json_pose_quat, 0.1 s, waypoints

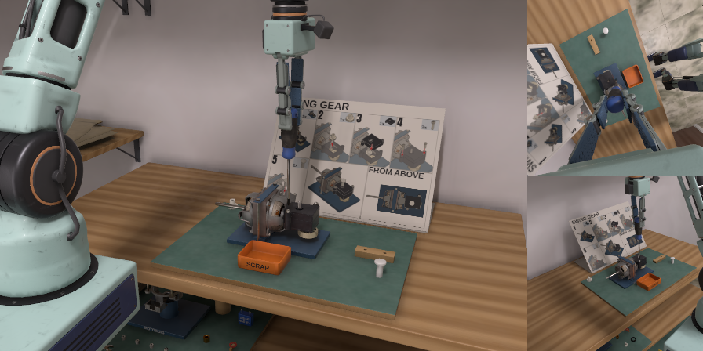R 505 -214 301, 1 -2 -100, -98 22 -2, 31. Base. Camera -453 -464 533, 90 29 -34, 30 -95 0
{"arm": {"position": [0.505, -0.214, 0.301], "rotation": [0.003, 0.624, -0.781, 0.013], "gripper": 0.031}, "base": [0.000, 0.000, 0.000]}

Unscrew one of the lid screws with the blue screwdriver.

{"arm": {"position": [0.503, -0.212, 0.296], "rotation": [0.004, 0.197, -0.980, 0.013], "gripper": 0.001}}
